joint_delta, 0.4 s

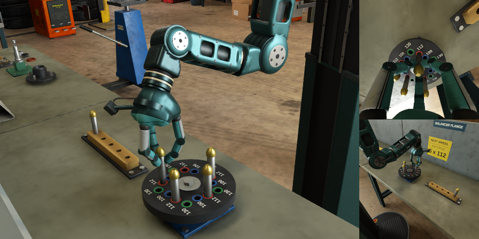R joints -17 3 110 17 -77 156, 423 139 129, -2 1 -100, -74 -67 1, 10, tips 0 -14 151, 11 7 151, -11 6 152. Torso joints 816. Base. Camera 533 810 547, -20 -88 -44, -97 25 -5

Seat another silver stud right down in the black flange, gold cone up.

R500496483502519493520t500529480i465480469m536478467 B500500500
